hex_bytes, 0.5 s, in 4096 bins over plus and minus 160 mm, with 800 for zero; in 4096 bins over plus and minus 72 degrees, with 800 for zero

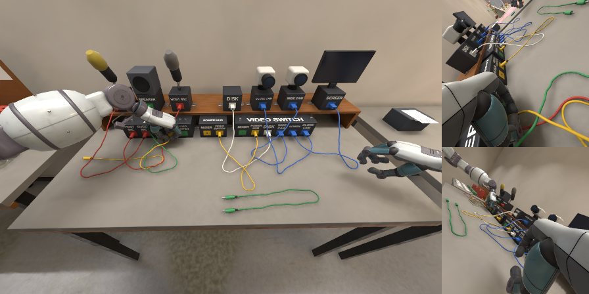R 503 413 319, -40 87 30, -69 -50 52, 10, tips 24 37 134, 26 80 135, 9 54 93. L -235 454 514, -3 98 18, -98 0 -18, 0, tips 26 -47 133, 28 -67 136, 9 -55 88. Base. Head 0 45. Camera 479, 0 71 71, 100 0 0

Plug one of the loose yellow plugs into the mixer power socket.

800800800800800800EB680080080080080080080080080086A8197FF800800800F097F18AC8157DC7378158008018418068007FF800800
